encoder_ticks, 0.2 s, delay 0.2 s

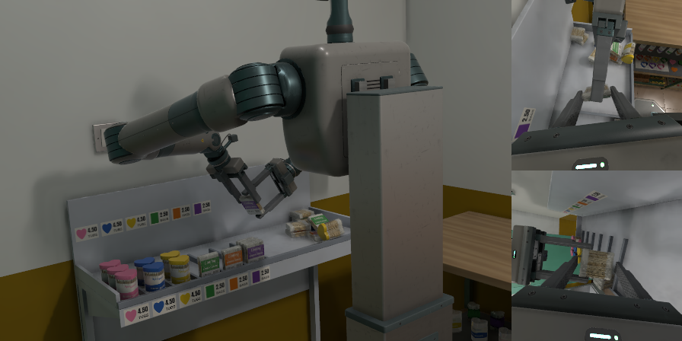R joints 57 47 -82 92 -51 42 10, 587 -92 153, 0 87 -50, 0 -50 -87, 91. L joints 72 25 -91 98 -99 50 -3, 587 -74 174, 3 -57 -82, -96 -23 12, 66. Torso joints 921. Base. Camera -991 999 630, 80 -56 -19, -58 -81 -5
2697,2579,1113,3094,1465,2523,2165,91,2867,2328,1016,3165,925,2618,2011,66,921,0,0,2048

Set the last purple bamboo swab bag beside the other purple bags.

2717,2627,1123,3100,1483,2581,2167,91,2868,2328,1016,3166,924,2618,2012,64,921,0,0,2048
